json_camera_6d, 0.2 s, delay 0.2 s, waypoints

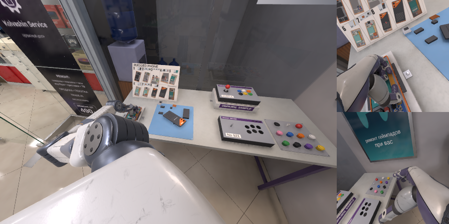R 475 130 228, 18 -18 97, 98 8 -17, 96, tips 15 -12 123, 21 106 124, 4 106 125, -13 107 122, -28 104 102. L -245 30 871, 24 71 66, -20 70 -69, 17, tips 17 -25 106, 17 -69 107, 6 -44 74, -10 -41 66, -21 -39 59. Base. Head 57 46. Camera 671, 0 -70 -72
{"right": {"position": [0.475, 0.130, 0.228], "rotation": [0.047, -0.981, -0.191, 0.982, 0.080, -0.170], "gripper": 0.096, "thumb": [0.015, -0.012, 0.123], "index": [0.021, 0.106, 0.124], "middle": [0.004, 0.106, 0.125], "ring": [-0.013, 0.107, 0.122], "little": [-0.028, 0.104, 0.102]}, "left": {"position": [-0.245, 0.030, 0.871], "rotation": [0.951, -0.032, -0.306, -0.198, 0.699, -0.688], "gripper": 0.017, "thumb": [0.017, -0.025, 0.106], "index": [0.017, -0.069, 0.107], "middle": [0.006, -0.044, 0.074], "ring": [-0.010, -0.041, 0.066], "little": [-0.021, -0.039, 0.059]}, "base": [0.000, 0.000, 0.000], "head": [1.002, 0.804]}

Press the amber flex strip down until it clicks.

{"right": {"position": [0.475, 0.129, 0.229], "rotation": [0.047, -0.981, -0.189, 0.982, 0.080, -0.170], "gripper": 0.096, "thumb": [0.015, -0.012, 0.123], "index": [0.021, 0.106, 0.124], "middle": [0.004, 0.106, 0.125], "ring": [-0.013, 0.107, 0.122], "little": [-0.028, 0.104, 0.102]}, "left": {"position": [-0.243, 0.039, 0.880], "rotation": [0.952, -0.032, -0.305, -0.198, 0.695, -0.691], "gripper": 0.018, "thumb": [0.017, -0.025, 0.107], "index": [0.016, -0.069, 0.107], "middle": [0.006, -0.044, 0.074], "ring": [-0.010, -0.041, 0.065], "little": [-0.021, -0.038, 0.058]}, "base": [0.000, 0.000, -0.001], "head": [1.002, 0.804]}
